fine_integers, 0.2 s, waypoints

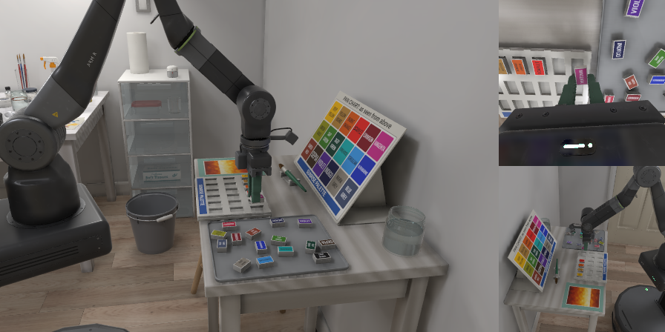R 492 -229 856, 0 0 -100, -31 -95 0, 19. Base. Camera 2 -936 1292, 51 77 -39, 83 -55 2
49172,-22875,85623,-31024,4871,-50,1932,0,0,0

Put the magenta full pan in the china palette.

49688,-22269,84818,-30747,6395,-9,1533,-18,7,-1
